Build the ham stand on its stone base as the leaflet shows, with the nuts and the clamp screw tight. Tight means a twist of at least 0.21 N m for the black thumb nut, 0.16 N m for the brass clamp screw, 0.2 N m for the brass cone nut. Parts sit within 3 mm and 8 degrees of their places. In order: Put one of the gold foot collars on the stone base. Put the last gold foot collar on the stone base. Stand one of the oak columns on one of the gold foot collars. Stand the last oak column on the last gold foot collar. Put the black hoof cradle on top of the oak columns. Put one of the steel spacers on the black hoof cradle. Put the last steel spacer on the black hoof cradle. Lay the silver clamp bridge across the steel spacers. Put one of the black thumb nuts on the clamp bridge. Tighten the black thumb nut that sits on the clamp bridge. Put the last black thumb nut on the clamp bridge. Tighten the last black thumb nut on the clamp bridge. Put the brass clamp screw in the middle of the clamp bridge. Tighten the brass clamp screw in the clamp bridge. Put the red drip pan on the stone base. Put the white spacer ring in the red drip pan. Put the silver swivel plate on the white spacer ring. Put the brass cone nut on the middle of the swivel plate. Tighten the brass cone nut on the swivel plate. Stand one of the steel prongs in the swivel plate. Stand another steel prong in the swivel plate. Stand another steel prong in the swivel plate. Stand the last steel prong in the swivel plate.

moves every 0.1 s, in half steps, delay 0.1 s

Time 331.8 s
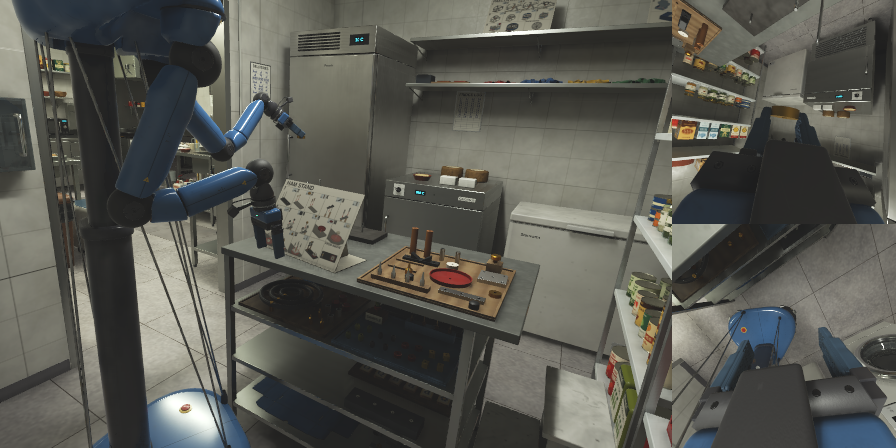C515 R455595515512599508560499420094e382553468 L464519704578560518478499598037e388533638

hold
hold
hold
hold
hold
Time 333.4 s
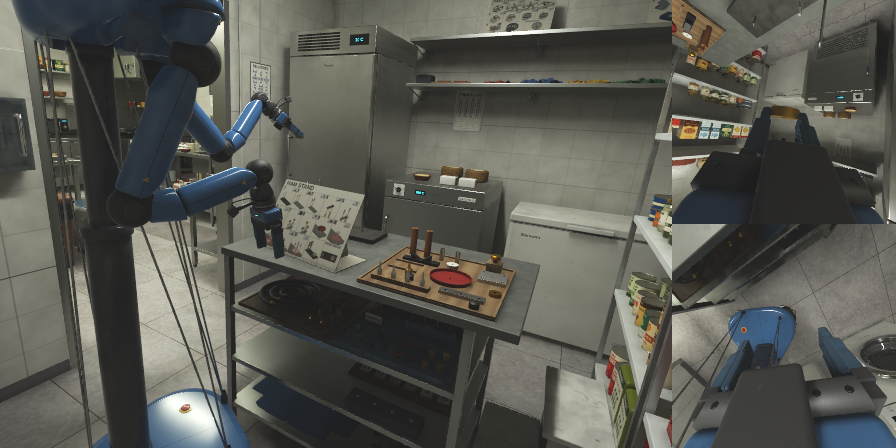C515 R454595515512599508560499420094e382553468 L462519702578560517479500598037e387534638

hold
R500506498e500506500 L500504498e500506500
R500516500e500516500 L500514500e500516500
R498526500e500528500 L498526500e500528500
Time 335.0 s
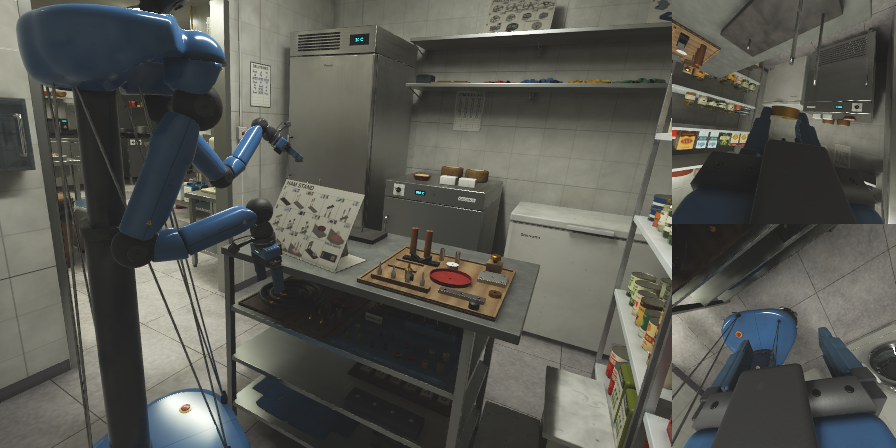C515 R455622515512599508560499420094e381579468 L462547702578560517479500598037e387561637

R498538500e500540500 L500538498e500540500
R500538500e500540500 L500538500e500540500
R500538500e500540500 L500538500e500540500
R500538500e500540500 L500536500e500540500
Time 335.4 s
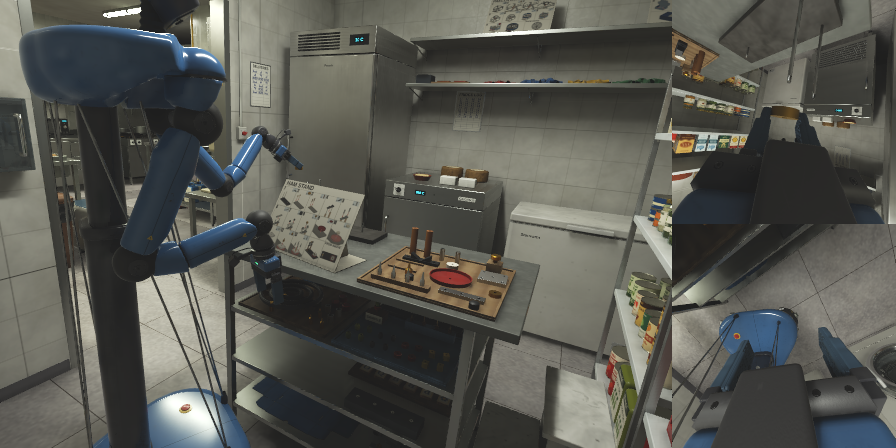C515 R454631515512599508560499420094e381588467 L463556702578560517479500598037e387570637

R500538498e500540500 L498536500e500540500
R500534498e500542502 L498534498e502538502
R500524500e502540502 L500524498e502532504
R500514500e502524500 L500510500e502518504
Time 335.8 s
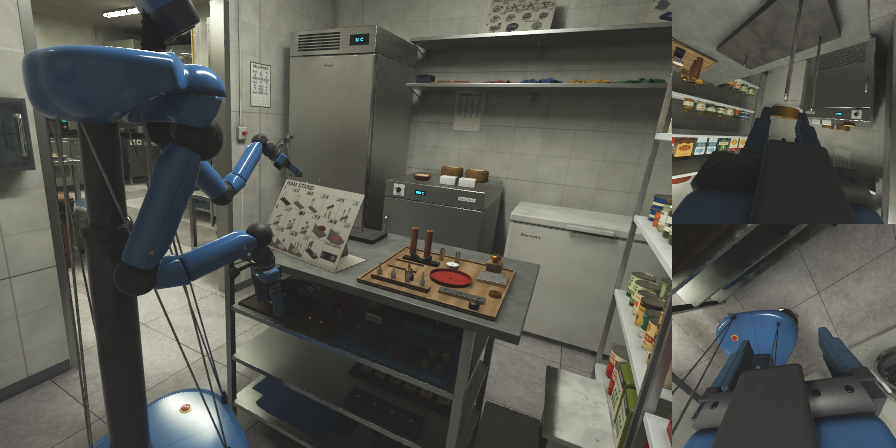C515 R454639515512599508560499420094e381597468 L462564702578560517479500598037e387579637

L500502500
hold
hold
hold
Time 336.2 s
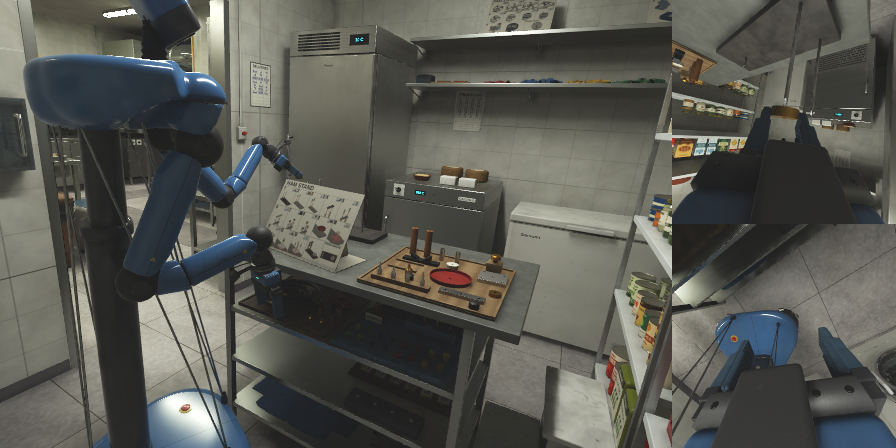C515 R455641515512599508560499420094e382600468 L463566702578560517479500598037e387581638

R500500500
hold
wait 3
L518500504504500500500
L538502511506500502500
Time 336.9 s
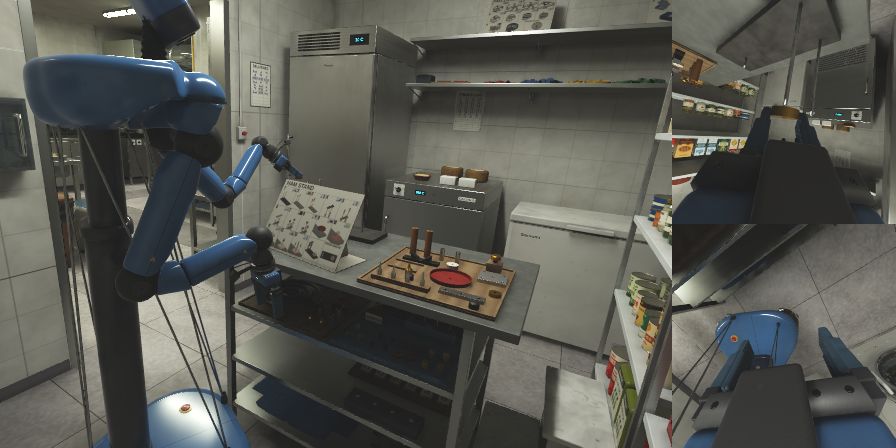C515 R455641515512599508560499420094e382600468 L463566702578560517479500598037e387581637

L548502511506500502500
L546502511506500500500
L528504507
L512506502502500500500
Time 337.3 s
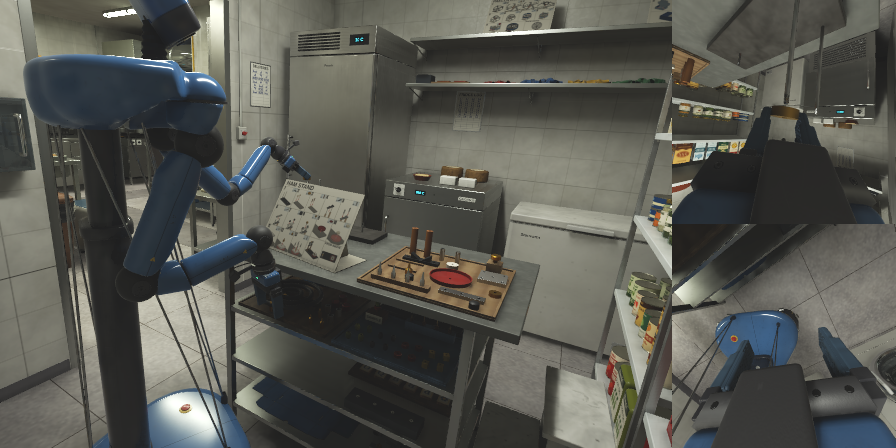C515 R455641515512599508560499420094e382600468 L473567704577560519479495598037e392578638

L502510500
L498510500
L498510500
L500508500
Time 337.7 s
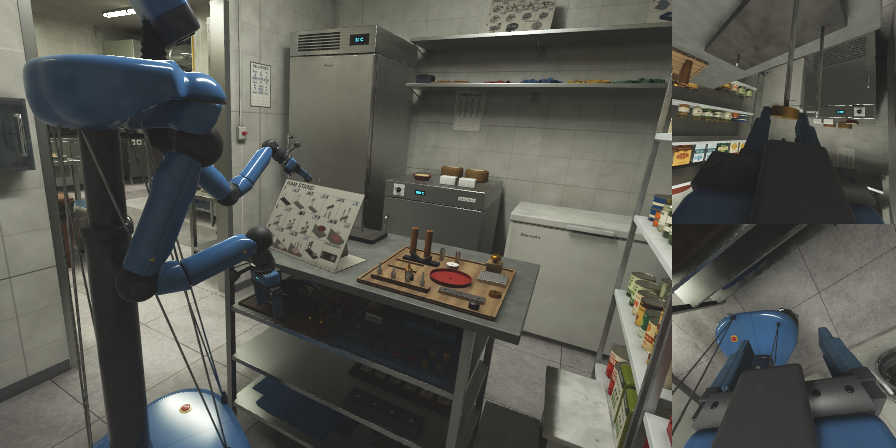C515 R454641515512599508560499420094e382600468 L473569705577560520479495598037e393578637

L500506500
hold
hold
hold
L500504496
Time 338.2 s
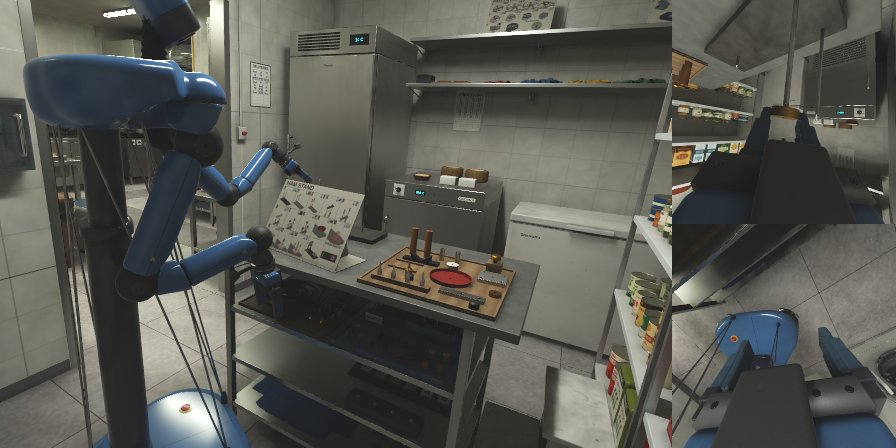C515 R455641515512599508560499420094e382600468 L473570705577560520479495598037e392579637

L500508496
L500512496
L500514496500500500500
hold
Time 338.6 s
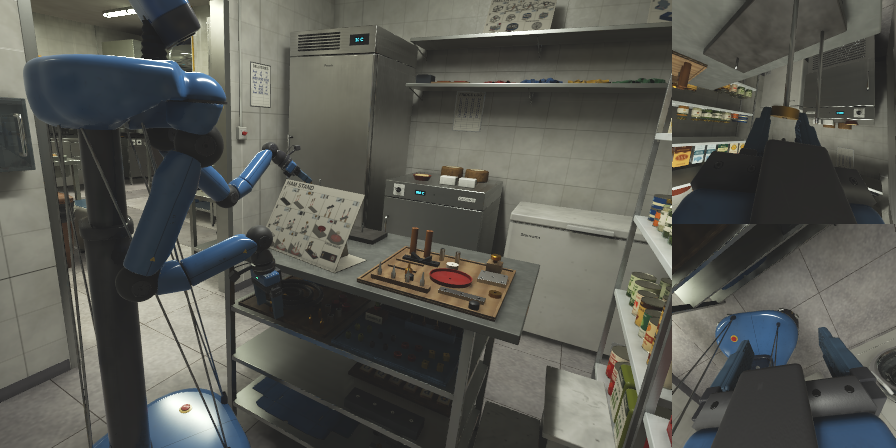C515 R455641515512599508560499420094e382600468 L473572705577560520479495598037e392580636

L500502496
hold
hold
L500504498496500500500
L498512500492500498500
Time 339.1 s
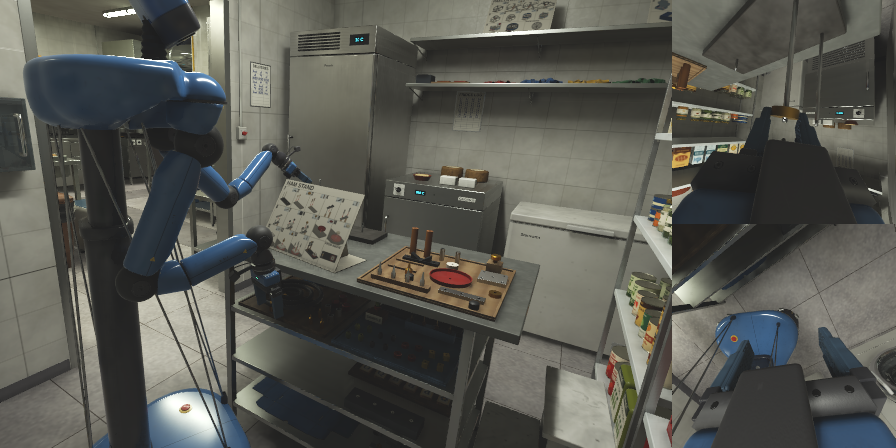C515 R455641515512599508560499420094e382600468 L473573705577560520478495597037e392581635

L498526500492500498500
L498540500494500498500
L500554500
L500568500
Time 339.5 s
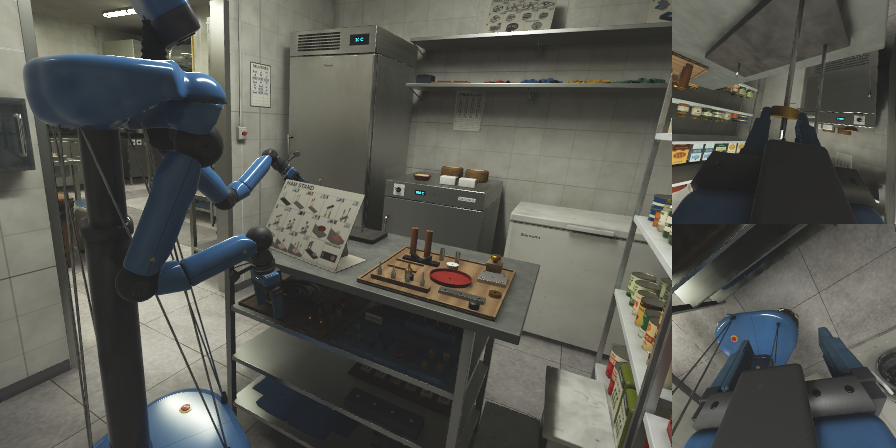C515 R455641515512599508560499420094e382600468 L473581705578560517478500598037e390582635

L500572500
L498572500
L498572500
L500572500
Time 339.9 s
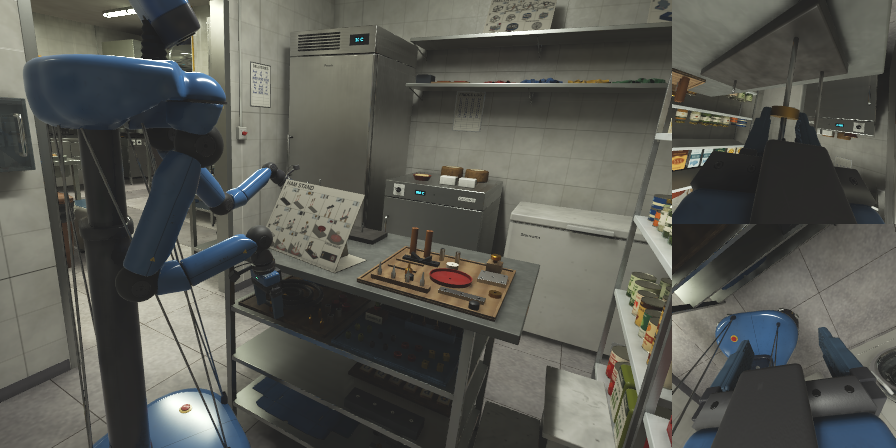C515 R455641515512599508560499420094e382600468 L473597705578560517479500598037e388586631

L500572500
L498572500
L498566500
L500558500
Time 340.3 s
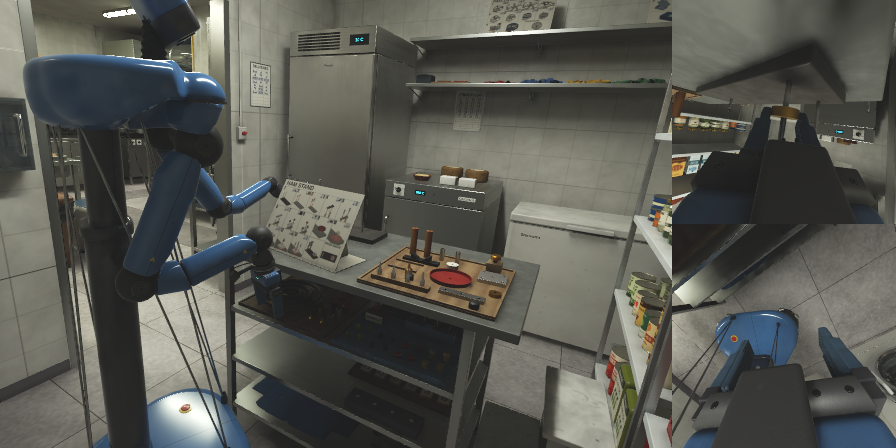C515 R455641515512599508560499420094e382600468 L473613705578560517478500598037e386589628

L500542500
L498524500
hold
hold
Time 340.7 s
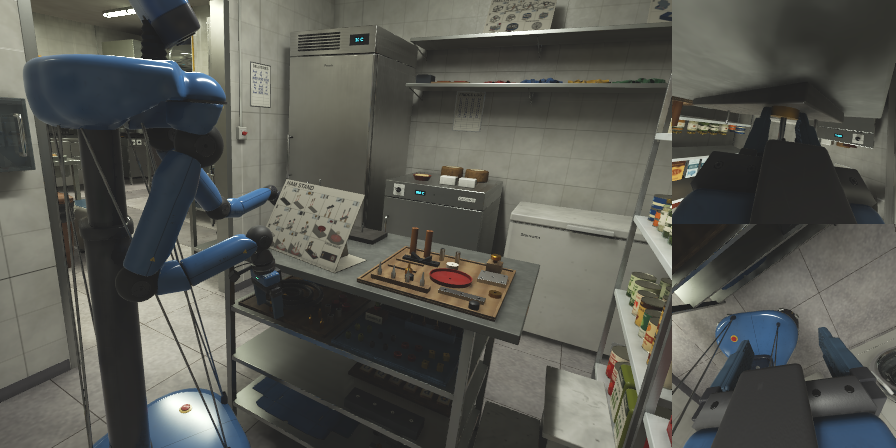C515 R455641515512599508560499420094e382600468 L473621705578560517478500598037e385590627

hold
hold
L500502500500500502511
hold
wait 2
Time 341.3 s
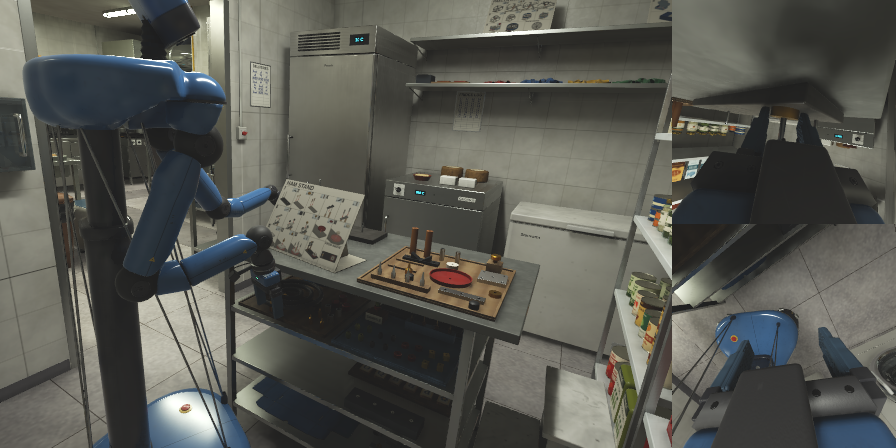C515 R455641515512599508560499420094e382600468 L473621705578560517478500598047e386590627

hold
hold
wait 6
L478484496
L458464491
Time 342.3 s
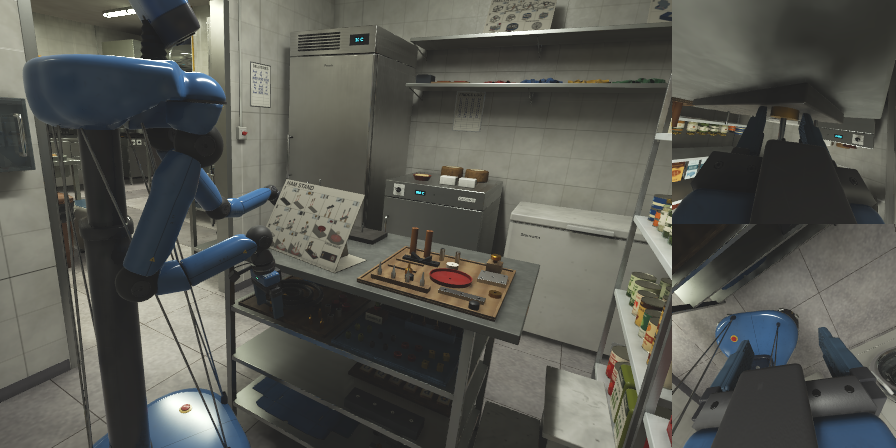C515 R455641515512599508560499420094e382600468 L473621705578561517478500598048e386590627

L456444493502504500500
L470428497502506500500
L502414504504510500500
L532406511506514502500
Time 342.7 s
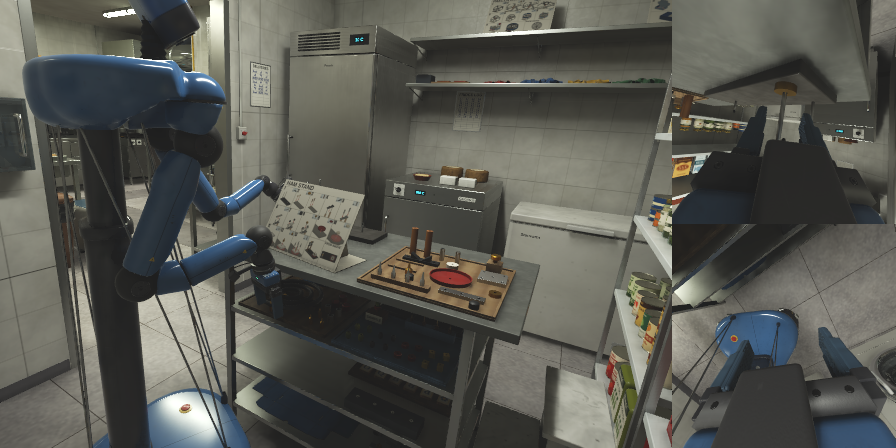C515 R454641515512599508560499420094e382600468 L465608704578560516481499598048e382592626

L544400511506516502500
L544400507506514502500
L544400499508514502500
L544402495508514502500
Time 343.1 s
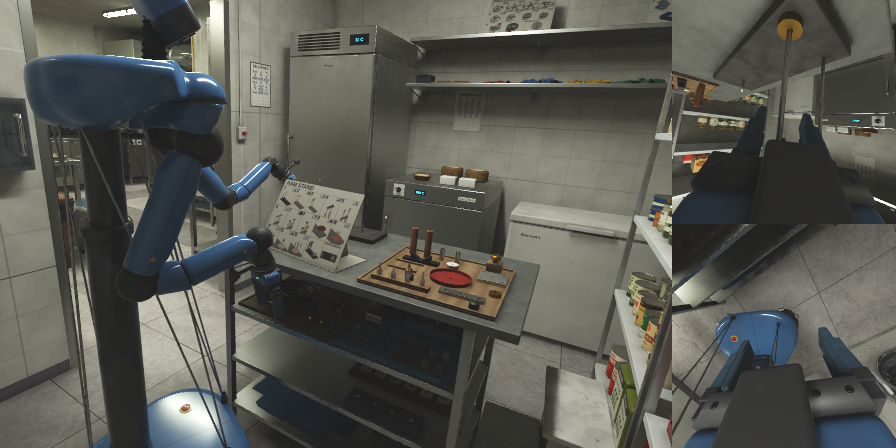C515 R455641515512599508560499420094e382600468 L474586706579561510492493599048e389582635

L550406487506514502500
L556410479506514502500
L561414473506514502500
L563418467504514500500
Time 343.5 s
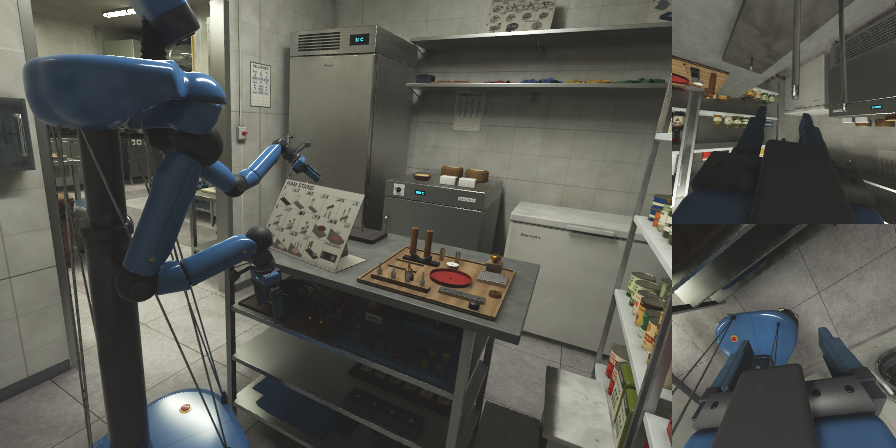C515 R454641515512599508560499420094e382600468 L486566702578562505503488599048e398570642

L565422459504514500500
L565426455504514500500
L565430451504512500500
L567434445504512500500
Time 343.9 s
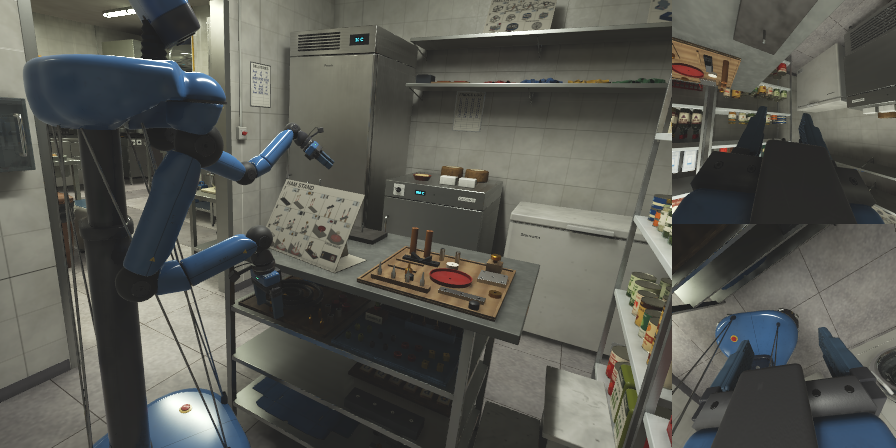C515 R455641515512599508560499420094e382600468 L500549693578562498514485598048e409557643

L567438441502512500500
L563444439502512498500
L551456447502510498500
L537468461500506498500
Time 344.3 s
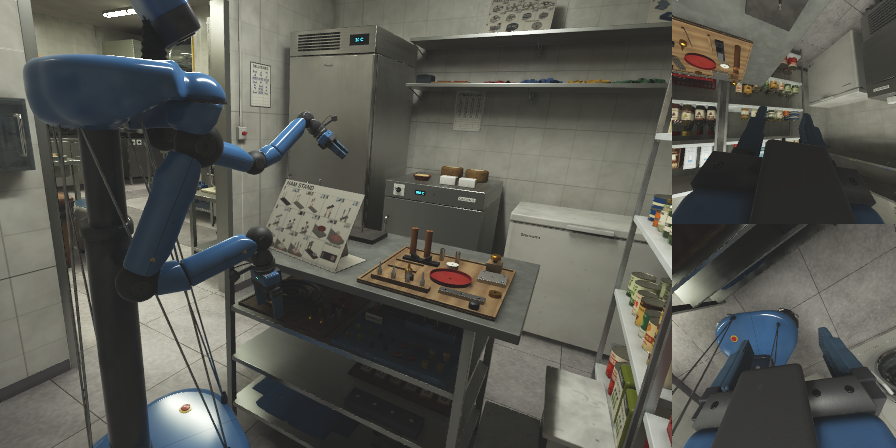C515 R455641515512599508560499420094e382600468 L515536680578562492523483596048e419545640

L518480480
hold
hold
hold
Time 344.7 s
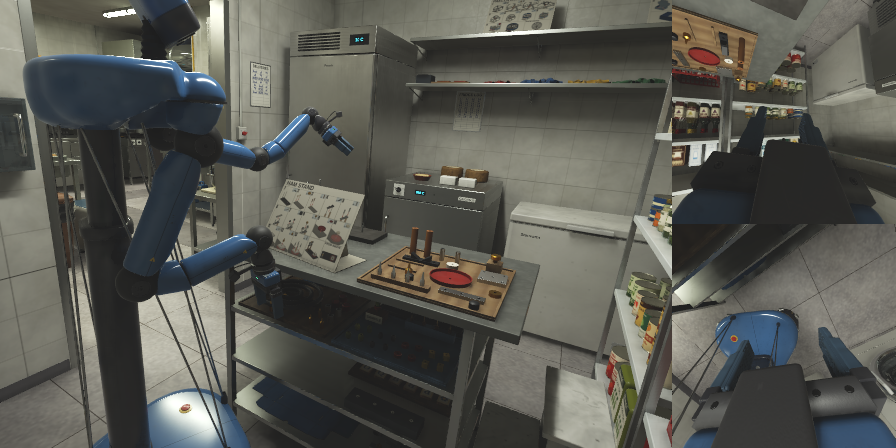C515 R455641515512599508560499420094e382600468 L518533676578562491524483596048e422541638

hold
hold
L500498498
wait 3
B502497496
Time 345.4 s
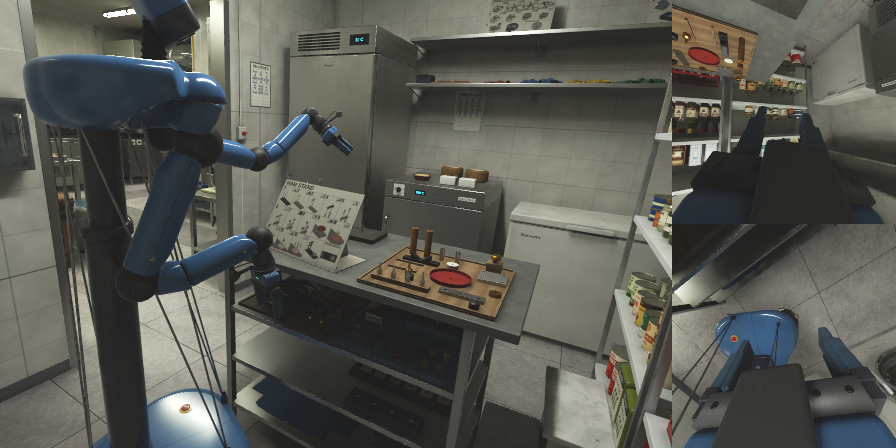C515 R455641515512599508560499420094e382600468 L518533676578561491524483596048e422541638

B508488483
B515475466
B521464451
B525457442
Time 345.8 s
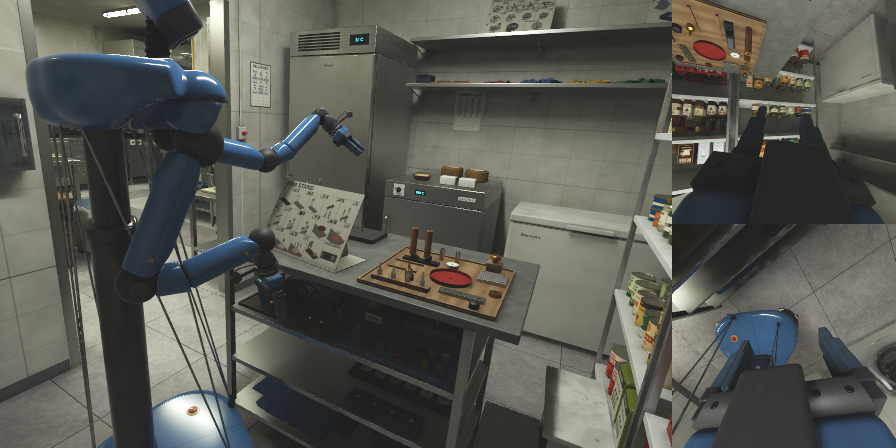C515 R460640506514599506554498416094e384600464 L534532663578561485531484594048e434541632

L514502488502500502500 B526454438
L500498496 B525456441
B521464449
B515475463
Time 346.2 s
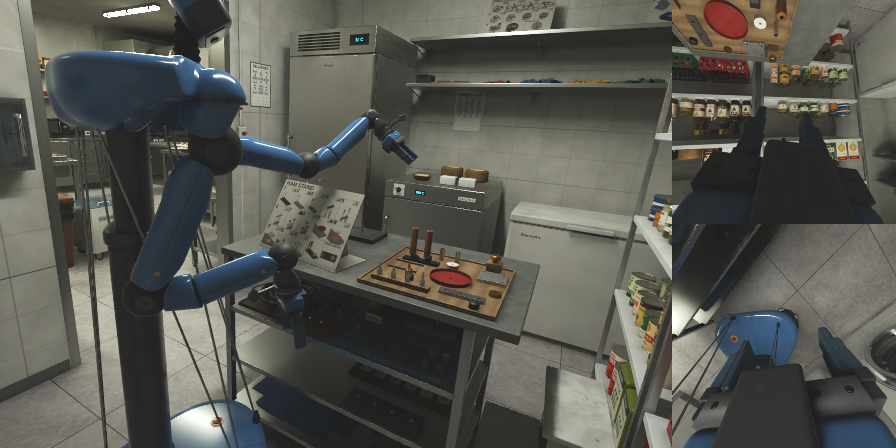C515 R477642477513599505538499408094e393600452 L580534616573562472548483586048e472541607

B508487480
B505494491
B508493487
B515486475
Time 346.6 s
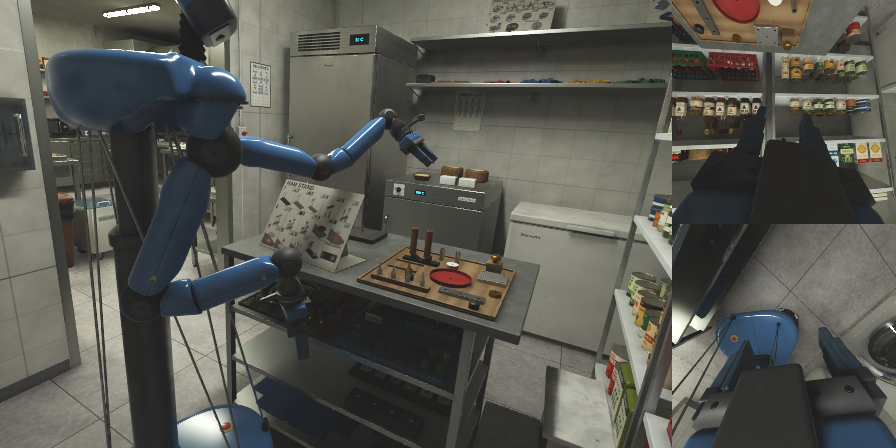C515 R479641468514599504533499405094e395600446 L590533602572562467553483583048e486541596

B522479464
B527473455
B531469449
B531468448
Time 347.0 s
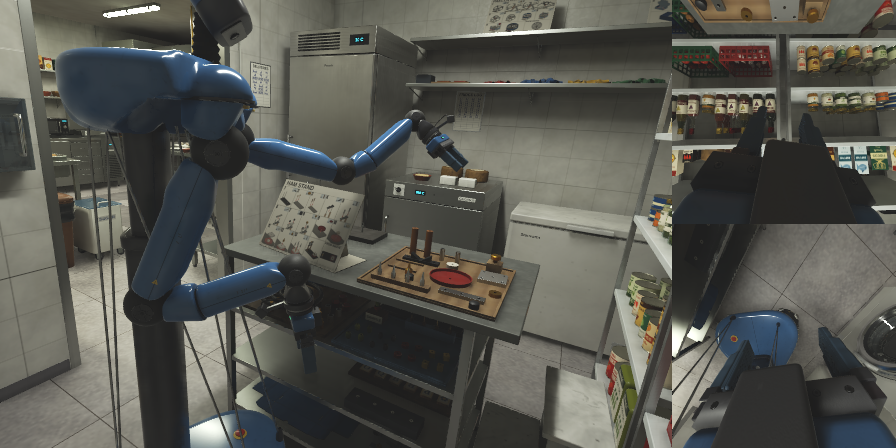C515 R487641452515599502521499402094e400600441 L613533571567562459562483576048e506541580

B529470451
B525474456
B521480464
B514486475
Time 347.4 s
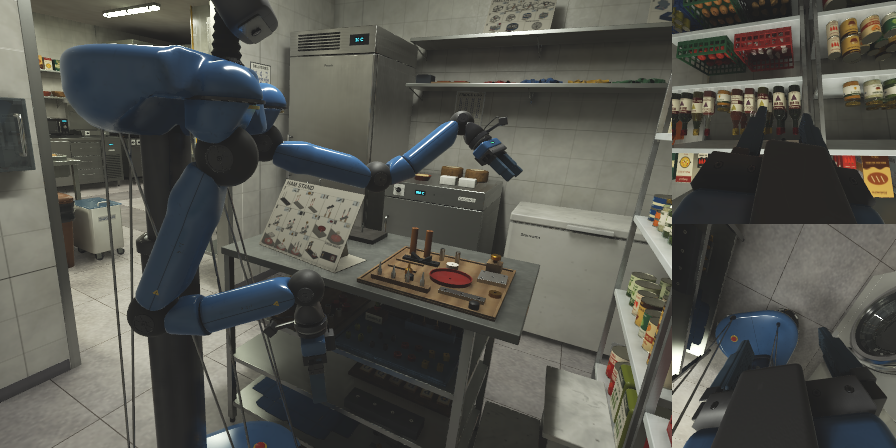C515 R494641430515599500507499400094e406600432 L635533530560562450573483567048e532541553

B507493487
hold
hold
hold
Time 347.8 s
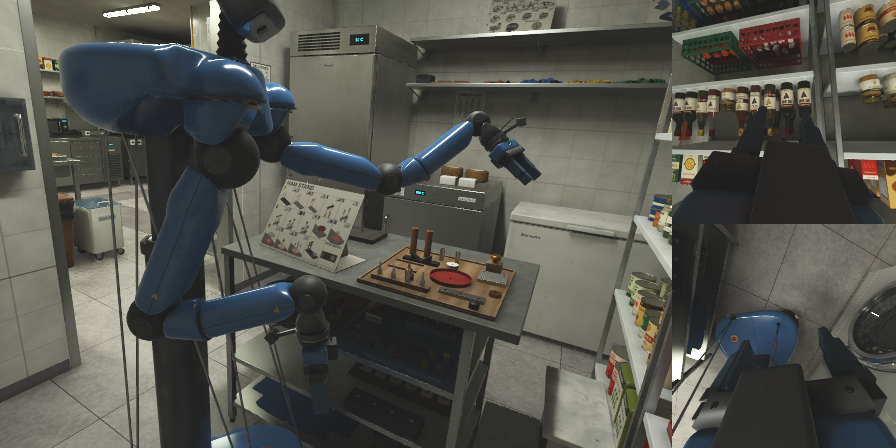C515 R494641425515599500503499400094e408600429 L639533520559562448575483564048e539541544

hold
hold
hold
hold
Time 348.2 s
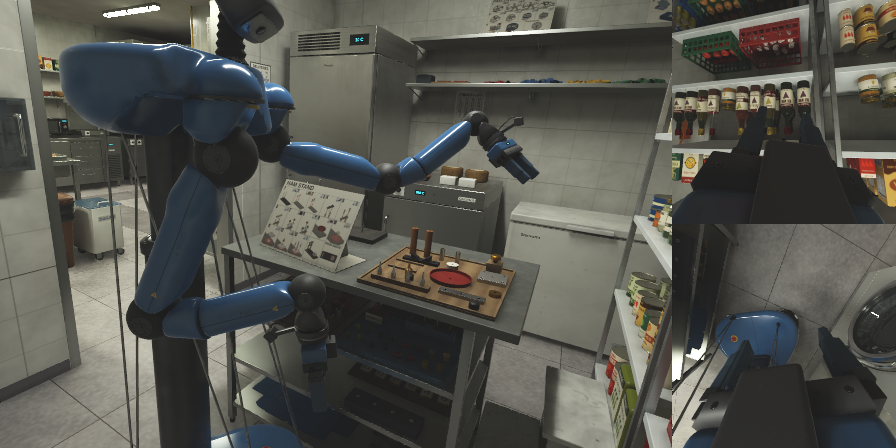C515 R494641425515599500503499400094e407600429 L639533521559562448575483564048e539541545

hold
hold
hold
hold
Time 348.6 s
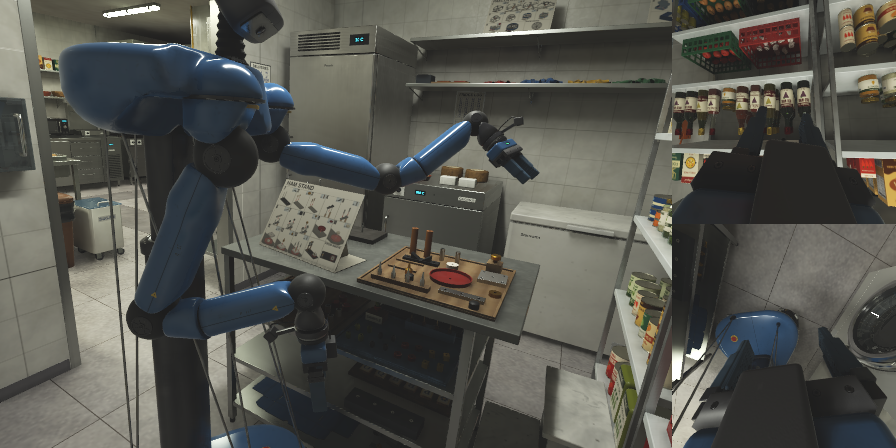C515 R494641426515599499503499400094e408600429 L639533521559562448575483564048e539541545

hold
hold
L496526500498498500504
L494556502496494502500
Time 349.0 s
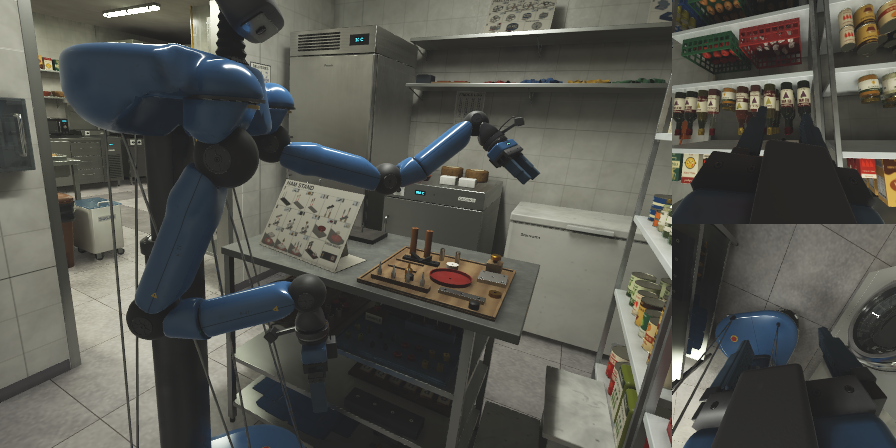C515 R494641426515599500503499400094e408600429 L639533521559561448575483564048e539541545

L492584504494492504500
L492596504492492504500
L490602502492490504500
L490602502494490502500
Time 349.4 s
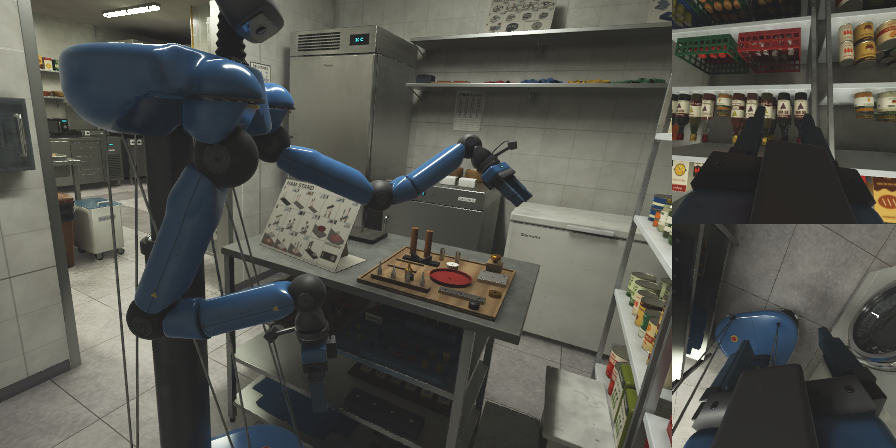C515 R494641426515599499503499400094e408600429 L637552522560560448571489570052e534555544

L490602502494490502500
L490602504494490504500
L490602504496490504500
L490602504496490504500
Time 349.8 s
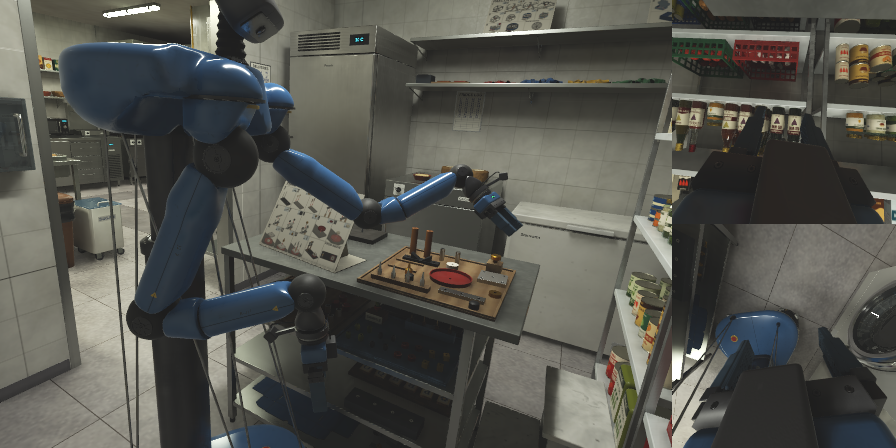C515 R494641426515599499503499400094e408600429 L635575522563560450566493575052e526569543

L490602504494488504500
L490602504496488502500
L490600502496490502500
L490594502496490504500
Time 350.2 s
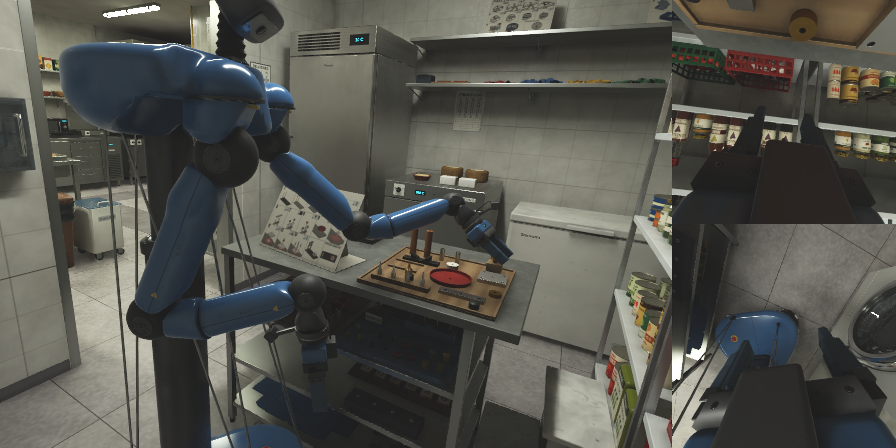C515 R494641426515599499503499400094e408600429 L633598523566560454559497581052e518579542

L492580504498492502500
L494564502500494502500
L496544502
L498528500
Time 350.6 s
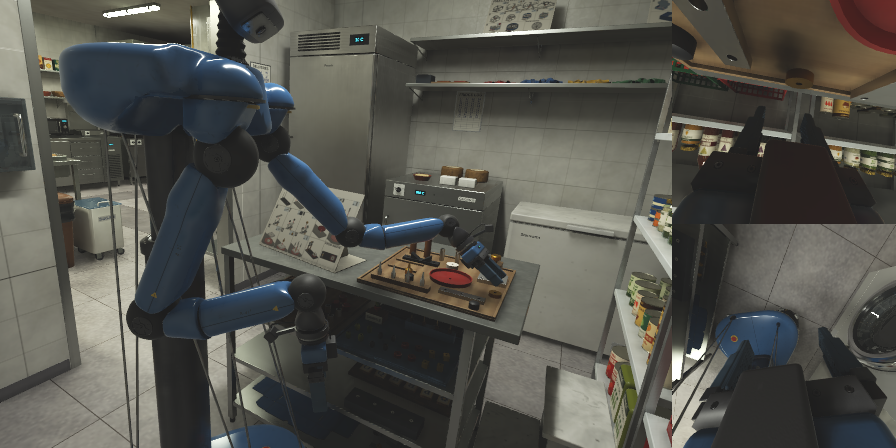C515 R494641426515599499503499400094e408600429 L632614523567560456555500584052e513584541

L500512500
hold
L500498500
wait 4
L502514512
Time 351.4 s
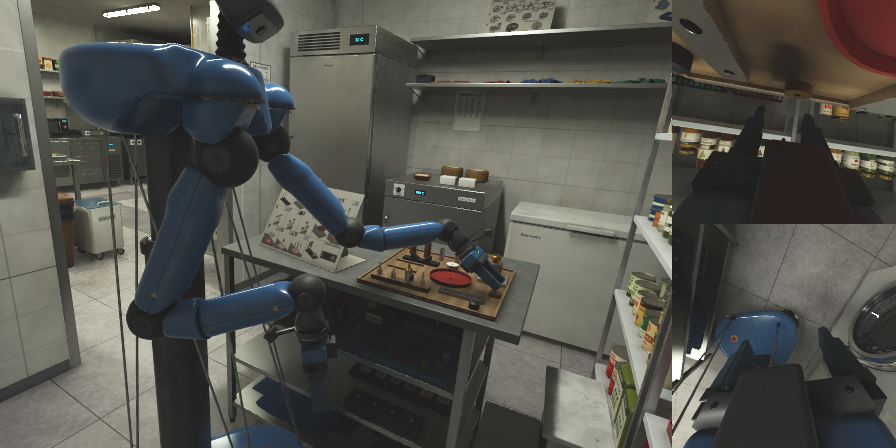C515 R494641426515599499503499400094e408600429 L632617523567560456555500584052e513585541

L506530522
L504536518
L502536508
L500524500
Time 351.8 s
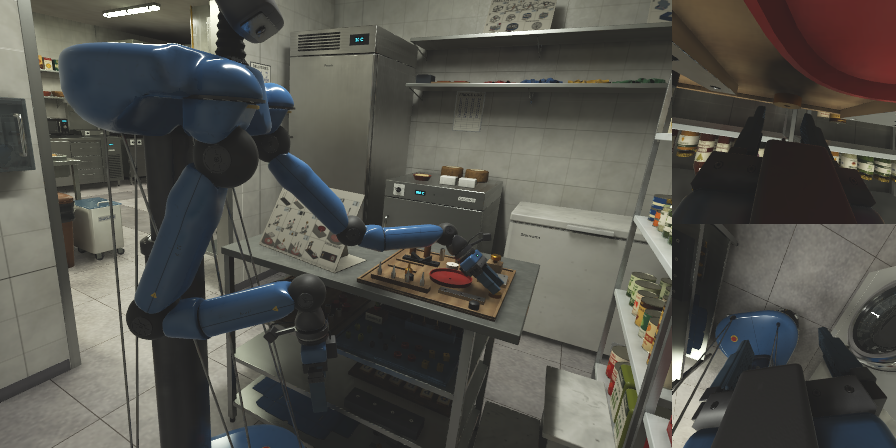C515 R494641426515599499503499400094e408600429 L632622527567560456555500584052e514583543

hold
hold
hold
L498500500500500500460
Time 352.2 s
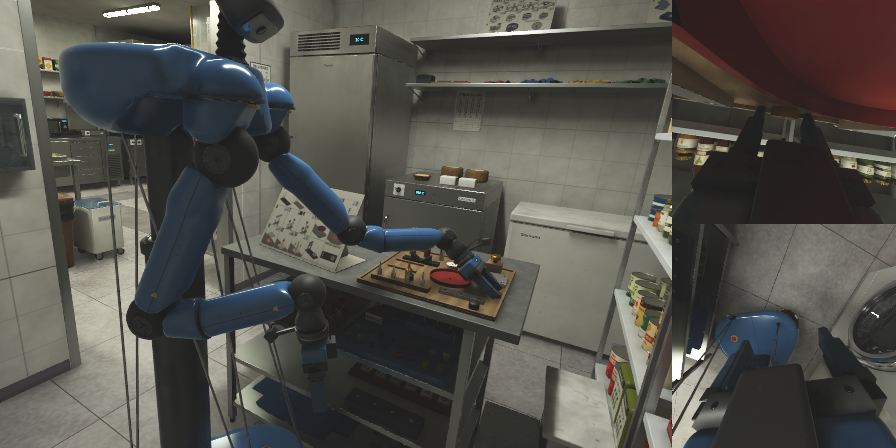C515 R494641426515599499503499400094e408600429 L632625527567560456555500584052e514583543

L500500502500500500460
L500500500500500500460
L500498500
hold
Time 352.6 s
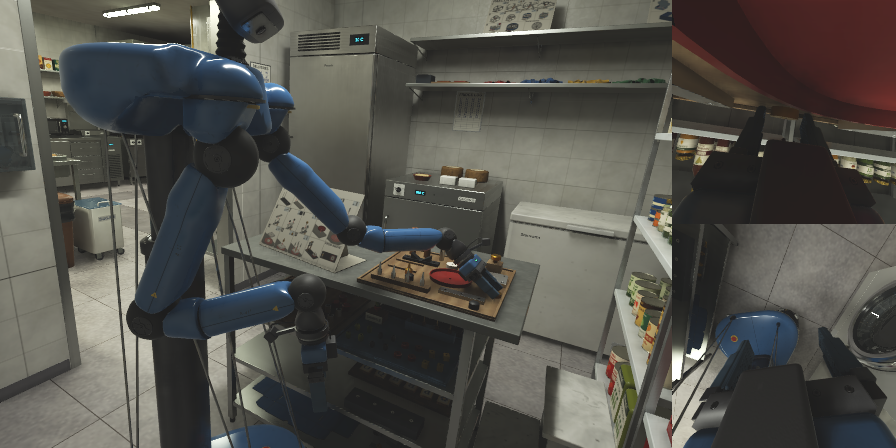C515 R494641426515599499503499400094e408600429 L632625527567560456555500584043e514583543

L500498500500500500464
hold
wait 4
L498472502
L498444508500500498500
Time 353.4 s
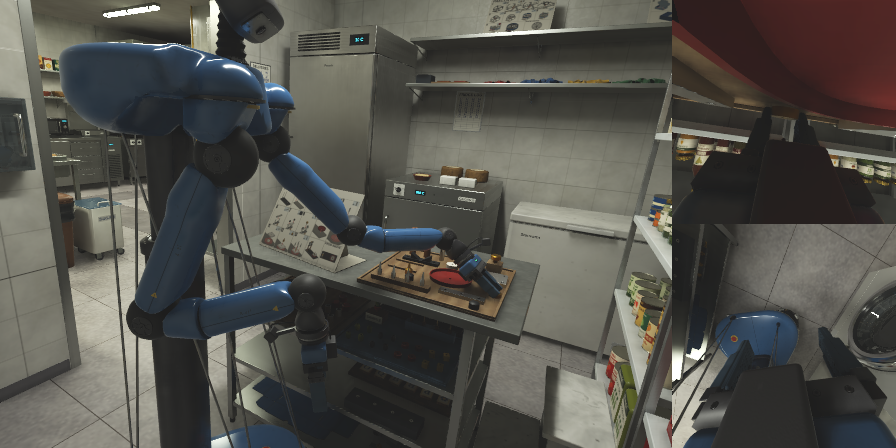C515 R494641426515599499503499400094e408600429 L632625527567560456555500584034e514583543

L496424522500502498500
L491412532500504498500
L491406540500504496500
L491406542502504496500
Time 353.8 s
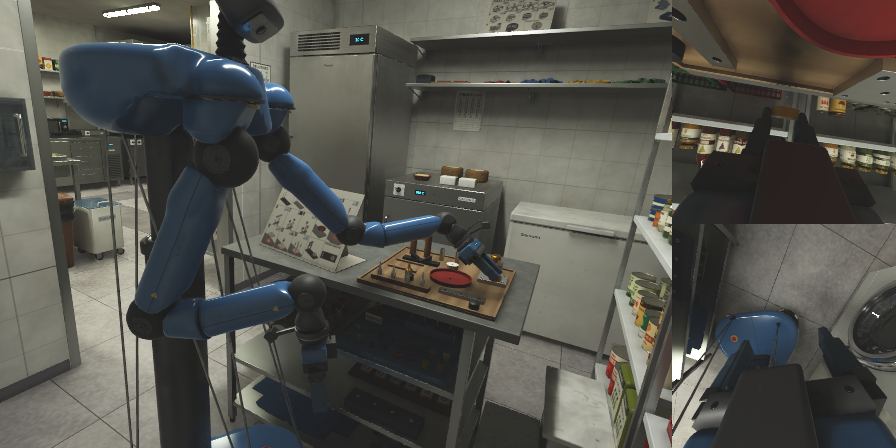C515 R494641426515599499503499400094e408600429 L631610531567560456556499583034e513584545

L491406542502504498500
L491406540502504498500
L491406540502504498500
L491406540504502498500
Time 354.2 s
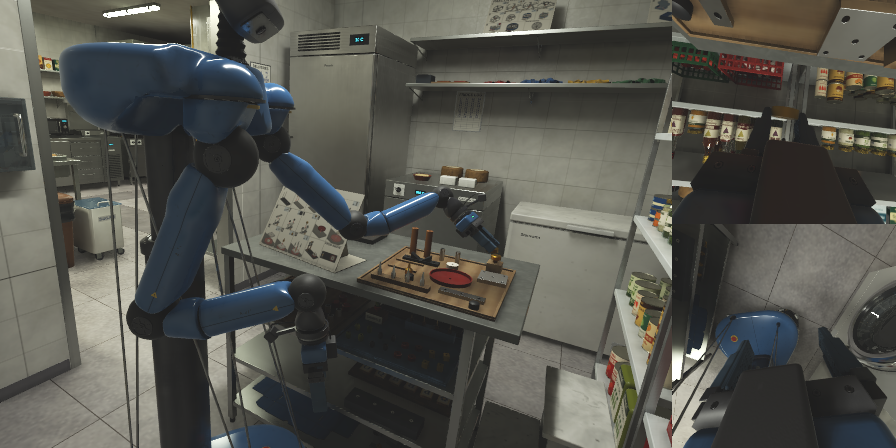C515 R494641426515599499503499400094e408600429 L629589540567559455558496581034e516580550

L491406542504502498500
L489406540504504498500
L491406542506504498500
L491408540506502498500
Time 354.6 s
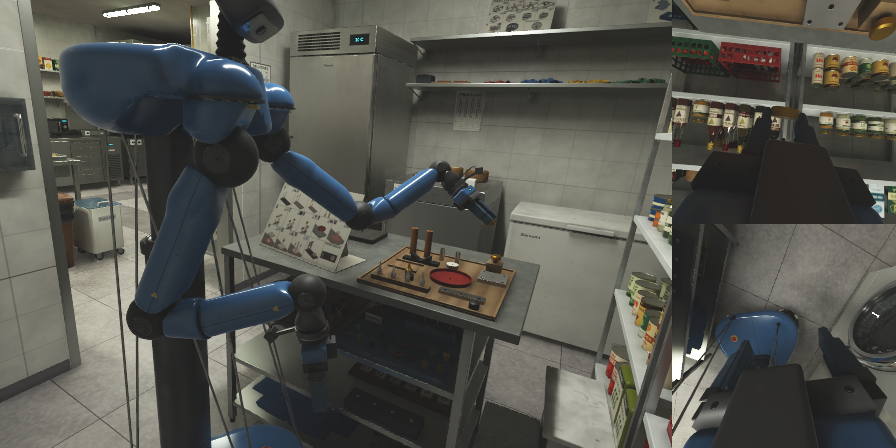C515 R494641426515599499503499400094e408600429 L627569549567559455560493580034e521573556

L491406542506502498500
L489406542506502498500
L489408542506502500500
L491408540508502500500
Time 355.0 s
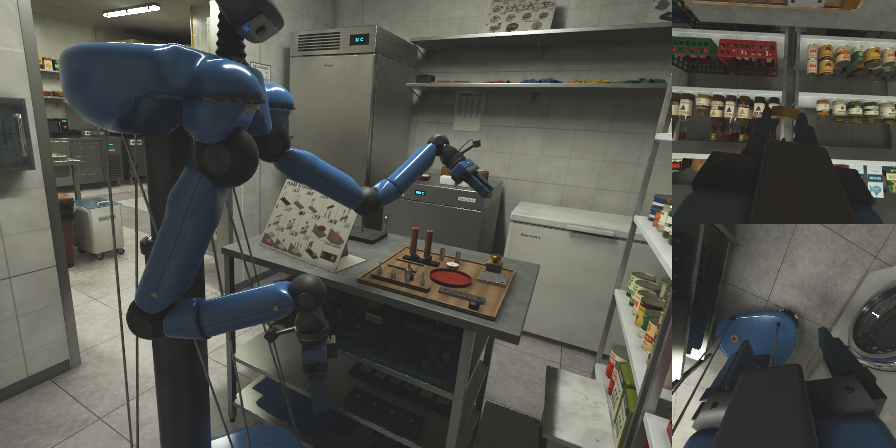C515 R494641426515599499503499400094e408600429 L625548558567560457561489579034e526562562

L491408542508500500500
L489408542508500500500
L489408540508500500500
L491412540508500500500
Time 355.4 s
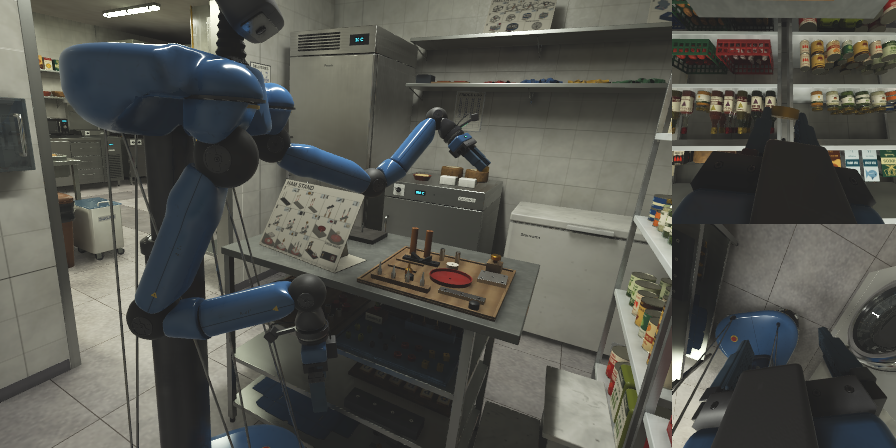C515 R494641426515599499503499400094e408600429 L623529567566563460562484577034e531546569

L491428532508500500500
L494448524
L498472512
L500490502502500500500
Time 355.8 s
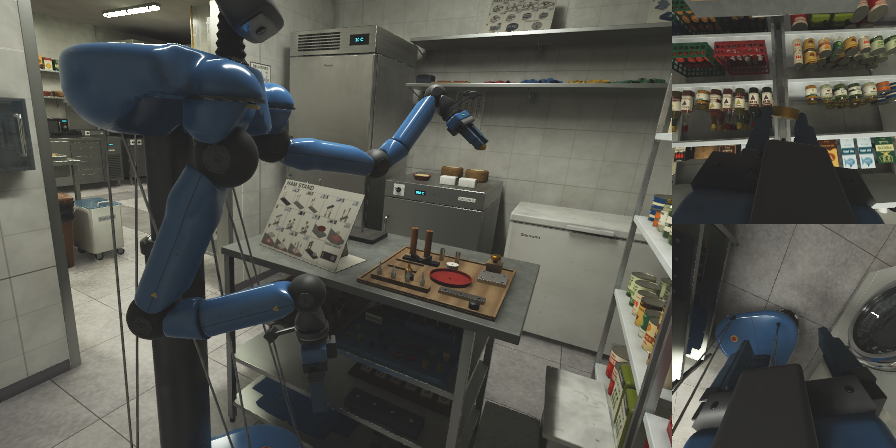C515 R494641426515599499503499400094e408600429 L622513575566565463562481576034e533532573

hold
hold
L498500500
hold
